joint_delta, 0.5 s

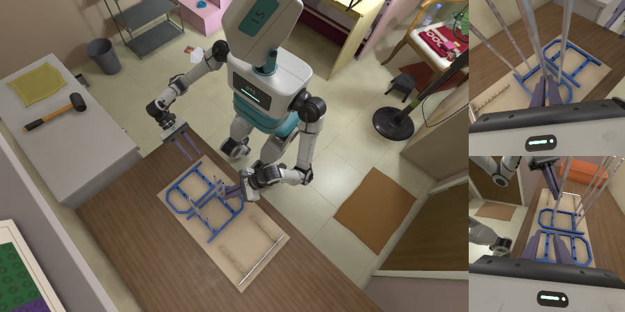R joints 41 32 -26 104 -90 85 -41, 464 -51 173, 3 81 -59, 100 -4 0, 34. L joints 24 24 -4 124 -132 99 172, 504 178 150, 54 -43 -73, -63 -78 0, 8. Torso joints 279. Base. Camera 697 390 1162, -32 -28 -91, -67 75 1

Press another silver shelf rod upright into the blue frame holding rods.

L487500500498495488492492 B500500500
